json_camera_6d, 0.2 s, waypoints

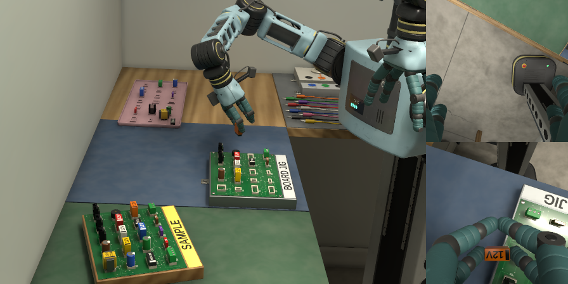R 82 -55 1715, 43 74 52, 35 40 -85, 0, tips 19 -6 131, 19 7 131, -19 20 131, -19 -20 131. L 337 -58 1159, -4 91 41, -44 -38 81, 112, tips 19 66 131, 19 -66 131, -19 -66 131, -19 66 131. Base. Camera 755, 5 -91 -40
{"right": {"position": [0.082, -0.055, 1.715], "rotation": [0.833, -0.546, 0.087, 0.349, 0.398, -0.848], "gripper": 0.000, "thumb": [0.019, -0.006, 0.131], "index": [0.019, 0.007, 0.131], "middle": [-0.019, 0.020, 0.131], "ring": [-0.019, -0.020, 0.131]}, "left": {"position": [0.337, -0.058, 1.159], "rotation": [-0.896, 0.143, -0.420, -0.442, -0.383, 0.811], "gripper": 0.112, "thumb": [0.019, 0.066, 0.131], "index": [0.019, -0.066, 0.131], "middle": [-0.019, -0.066, 0.131], "ring": [-0.019, 0.066, 0.131]}, "base": [0.000, 0.000, 0.000]}

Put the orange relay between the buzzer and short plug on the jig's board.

{"right": {"position": [0.106, -0.037, 1.688], "rotation": [0.879, -0.470, -0.074, 0.139, 0.401, -0.905], "gripper": 0.000, "thumb": [0.019, -0.004, 0.130], "index": [0.019, 0.004, 0.129], "middle": [-0.019, 0.015, 0.130], "ring": [-0.019, -0.015, 0.130]}, "left": {"position": [0.337, -0.058, 1.159], "rotation": [-0.896, 0.143, -0.420, -0.442, -0.382, 0.812], "gripper": 0.112, "thumb": [0.019, 0.066, 0.131], "index": [0.019, -0.066, 0.131], "middle": [-0.019, -0.066, 0.131], "ring": [-0.019, 0.066, 0.131]}, "base": [0.000, 0.000, 0.000]}
